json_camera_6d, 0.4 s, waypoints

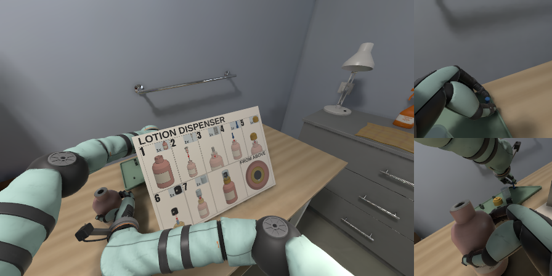R -288 202 444, -87 17 46, 31 -53 79, 60, tips 13 4 104, 18 76 105, 3 76 105. L -156 28 751, 54 47 70, 54 43 -72, 6, tips 13 -25 104, 13 -52 106, 5 -37 63. Base. Camera 463, -3 -84 -54
{"right": {"position": [-0.288, 0.202, 0.444], "rotation": [-0.376, -0.831, -0.410, 0.315, -0.530, 0.787], "gripper": 0.060, "thumb": [0.013, 0.004, 0.104], "index": [0.018, 0.076, 0.105], "middle": [0.003, 0.076, 0.105]}, "left": {"position": [-0.156, 0.028, 0.751], "rotation": [0.638, -0.770, 0.018, 0.545, 0.434, -0.717], "gripper": 0.006, "thumb": [0.013, -0.025, 0.104], "index": [0.013, -0.052, 0.106], "middle": [0.005, -0.037, 0.063]}, "base": [0.000, 0.000, 0.000]}

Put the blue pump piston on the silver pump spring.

{"right": {"position": [-0.288, 0.202, 0.444], "rotation": [-0.375, -0.832, -0.408, 0.315, -0.529, 0.788], "gripper": 0.045, "thumb": [0.017, 0.051, 0.091], "index": [0.017, 0.043, 0.099], "middle": [0.004, 0.059, 0.103]}, "left": {"position": [-0.157, 0.028, 0.750], "rotation": [0.638, -0.770, 0.018, 0.545, 0.434, -0.717], "gripper": 0.000, "thumb": [0.012, -0.031, 0.104], "index": [0.014, -0.043, 0.105], "middle": [0.005, -0.037, 0.063]}, "base": [0.000, 0.000, -0.001]}
